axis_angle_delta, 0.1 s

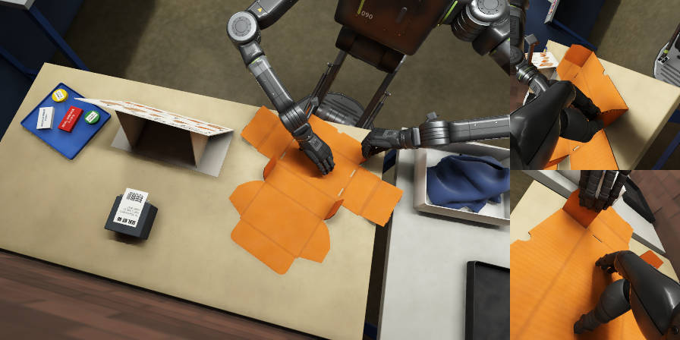R 436 41 815, 2 3 -100, 4 100 3, 96, tips 16 -13 123, 21 106 124, 3 109 125, -13 107 122, -28 104 102. L 335 188 859, 26 -1 -97, 5 100 0, 0, tips 15 -38 124, 21 -50 125, 4 -50 124, -14 -49 122, -27 -49 110. Base. Camera 866 85 1818, -26 -19 -95, -54 84 -2

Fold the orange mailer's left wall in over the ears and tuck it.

right position: -0.3 -0.2 -1.2; rotation: -0.91 0.42 0.02 1.9; gripper: 9.0; thumb: 0.1 0.5 0.1; index: 0.0 0.1 0.0; middle: 0.0 -0.3 0.1; ring: 0.0 0.0 0.0; little: 0.0 0.0 0.0
left position: 0.2 0.1 -0.1; rotation: 0.24 -0.21 0.95 0.3; thumb: 0.5 -3.8 -2.3; index: -0.3 2.6 -1.4; middle: 0.0 0.6 -0.3; ring: 0.3 0.9 -0.5; little: 0.0 -0.1 0.0
base: 0.0 0.0 0.0
